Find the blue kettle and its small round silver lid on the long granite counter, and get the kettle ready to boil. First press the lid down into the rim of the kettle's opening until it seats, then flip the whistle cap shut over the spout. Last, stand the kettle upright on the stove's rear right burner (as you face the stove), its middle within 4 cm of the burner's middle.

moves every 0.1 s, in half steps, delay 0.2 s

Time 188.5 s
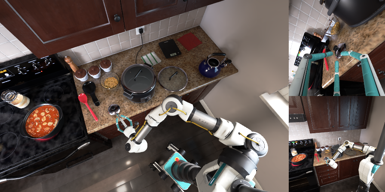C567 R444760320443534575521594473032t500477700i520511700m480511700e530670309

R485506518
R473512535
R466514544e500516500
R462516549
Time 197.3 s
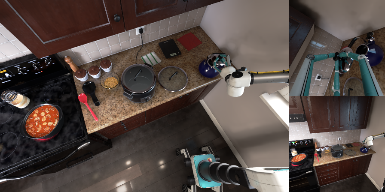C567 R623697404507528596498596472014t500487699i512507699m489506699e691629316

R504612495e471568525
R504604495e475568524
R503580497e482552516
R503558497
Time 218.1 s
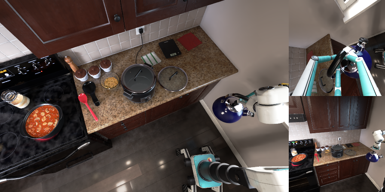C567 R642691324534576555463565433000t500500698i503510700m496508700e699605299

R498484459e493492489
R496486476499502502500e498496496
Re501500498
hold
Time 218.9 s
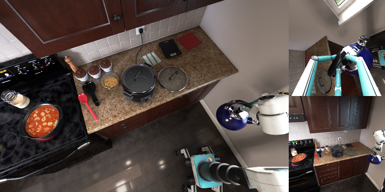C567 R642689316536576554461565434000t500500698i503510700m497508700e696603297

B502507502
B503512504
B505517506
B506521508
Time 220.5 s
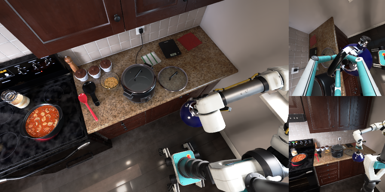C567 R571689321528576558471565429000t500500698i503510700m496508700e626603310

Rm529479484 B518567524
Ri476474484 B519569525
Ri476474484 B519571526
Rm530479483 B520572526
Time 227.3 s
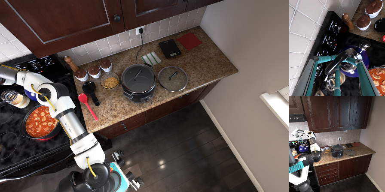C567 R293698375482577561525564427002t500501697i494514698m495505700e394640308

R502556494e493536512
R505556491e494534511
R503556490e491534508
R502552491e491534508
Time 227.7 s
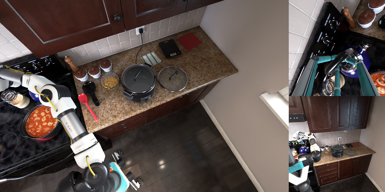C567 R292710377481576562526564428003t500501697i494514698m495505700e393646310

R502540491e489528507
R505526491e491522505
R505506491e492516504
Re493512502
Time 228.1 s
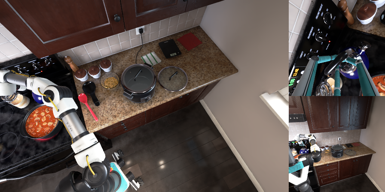C567 R292721377481576562526565428003t500501697i494514698m495505700e393650311

hold
hold
hold
hold
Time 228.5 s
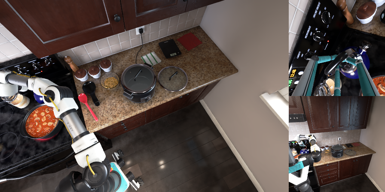C567 R292722377481576562526565428003t500501697i493514698m495505700e392650311

R506488492
R505490491
R502494491
R500496490
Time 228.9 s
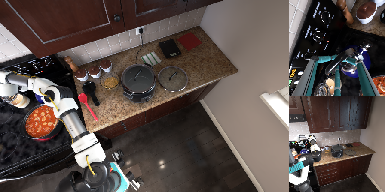C567 R292722377481576562526565428003t500501697i493514698m495505700e393650311

R502500491
R505500491
R506500492
R504502493
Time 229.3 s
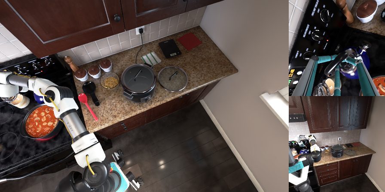C567 R292724377481576562526565428003t500501697i493514698m495505700e393651311

R502504491
R502486491
Ri483475487
hold
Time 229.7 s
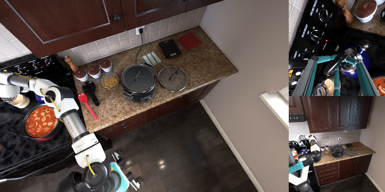C567 R293724377481576562526565428001t500500698i493512697m494503700e393652312

hold
R502486494
hold
R502488494
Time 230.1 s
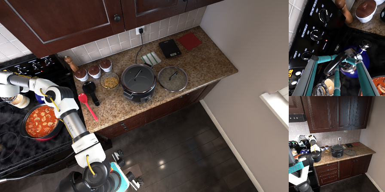C567 R292724377481577562526564428002t500500698i493512697m494504700e393652311

R501490493
R501500496500500500500t500512495i488487493m519489491
Rt500502499i498497499m503498499
Rt500499500i501500500m499500500
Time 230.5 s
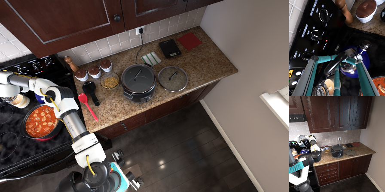C567 R292724377481576562526565428002t500500698i493513697m494504700e392652311

Rt500499500i502499500m499500500
Rt500498500i502499500m499500500
Ri502499499m498500499
Rt500492500i509499500m494503499
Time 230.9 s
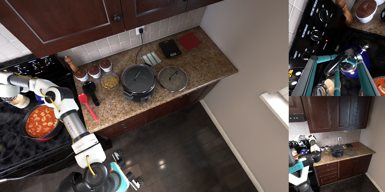C567 R292724377481576562526565428006t500498698i495516698m492505701e392652311

Rt500486501i514502501m489506499
Rt500482501i521500502m485508499
Rt500482501i522505501m487507500
Ri520502500m493504500
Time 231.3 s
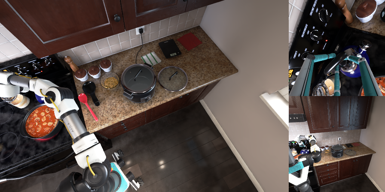C567 R292724377481576562526564428027t500482699i510517699m481511699e392652311

Ri517500500m498501500
Ri513496500
Ri510494500
Ri506494500
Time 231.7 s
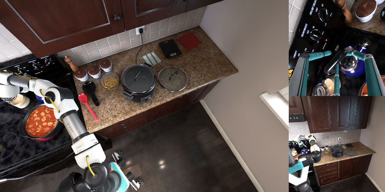C567 R292725377481576562525564428049t500471699i529519699m474515699e392653311

Ri504494500
Ri501495501
R501496496i499496501
Ri498496501
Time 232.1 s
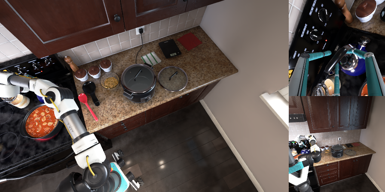C567 R292725377481576562525564428050t500471699i532515699m474515699e392653311

Ri497496500
R502492494i497497500
R504482485i497498499
R507464472i497498499
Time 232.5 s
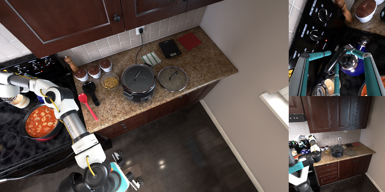C567 R293725377481576562525564428047t500471699i529513700m474515699e392652311

R513444456i498499499
R517430442i498498500
R522422430501500498500
R528428419i499499500
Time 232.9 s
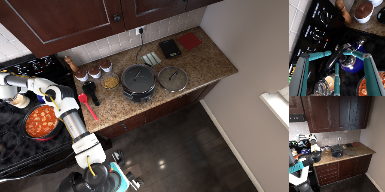C567 R294717371481576562525565428046t500471699i526514699m474515699e396646312

R531436409i500502500
R535442404
R537448406
R532456417
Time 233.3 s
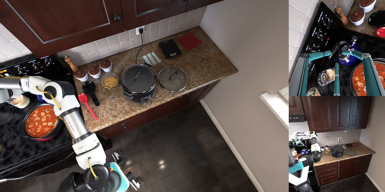C567 R300705356481576562526565429046t500471699i525514700m474515699e402635311

R524468437
R514478457e508478491
R506488477
hold
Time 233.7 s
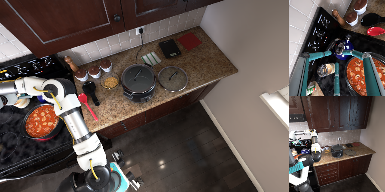C567 R304699344481576562526565428046t500471699i525514700m474515699e406629309

hold
R500498497
hold
hold
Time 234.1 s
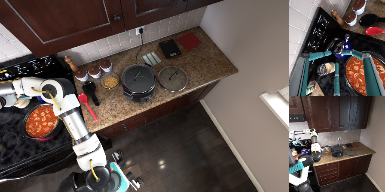C567 R305698343481576562526565428046t500471699i525514700m474515699e406628308

hold
hold
hold
hold
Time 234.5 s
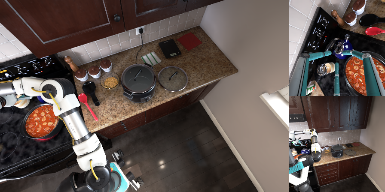C567 R305698343481576562526565428046t500471699i525514700m474515699e406628308

hold
hold
hold
hold
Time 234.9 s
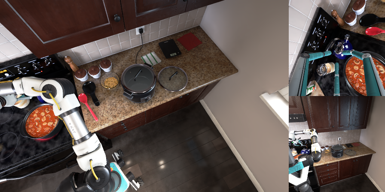C567 R305698343481576562526565428046t500471699i525514700m474515699e406628309

hold
hold
hold
hold
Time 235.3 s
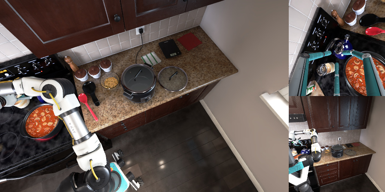C567 R305698343481576562526565428046t500471699i525514700m474515699e406628309

done
